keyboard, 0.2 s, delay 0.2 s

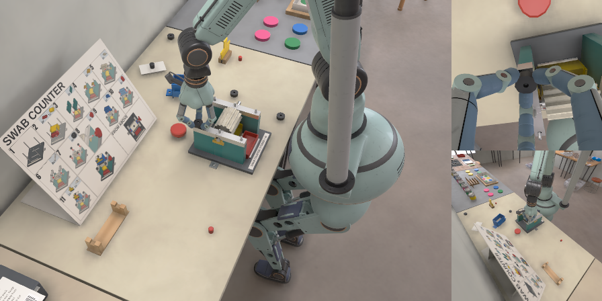R -59 893 847, 0 100 -1, 90 0 44, 19, tips 0 -18 145, 14 8 145, -17 8 146. Base. Camera 1013, 2 77 64, 100 -2 0

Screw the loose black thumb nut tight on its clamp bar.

> q22 z10 thumb 0 -5 0 index 4 2 0 middle -4 3 0
